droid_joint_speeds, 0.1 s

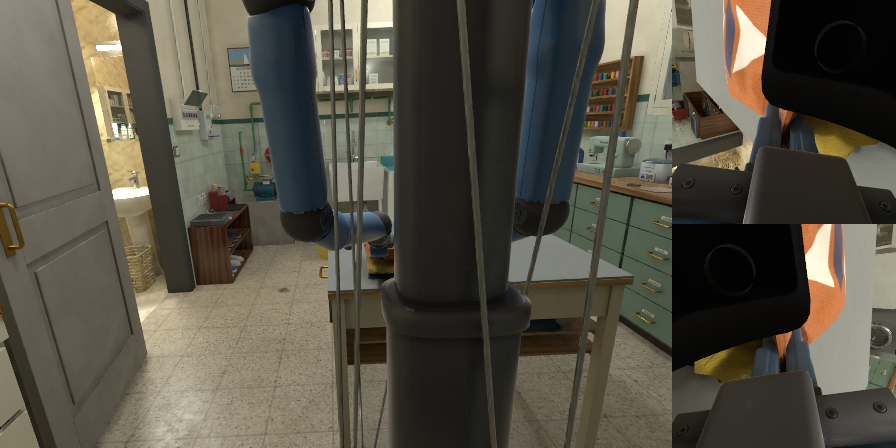R joints -23 -5 84 -27 -32 -51, 538 -74 896, 78 7 -63, 63 0 78, 10. L joints -31 -1 80 -35 -36 -40, 538 32 896, 78 -7 -63, -63 0 -78, 11. Torso joints 835. Base. Camera -541 133 1298, 96 3 -27, 1 -100 -5

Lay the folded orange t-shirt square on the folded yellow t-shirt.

[0.01, 0.02, 0.02, 0.04, -0.03, -0.04, 0.70, -0.01, 0.02, 0.04, 0.04, -0.06, -0.05, 0.70, 0.000, 0.000, 0.000, 0.00]
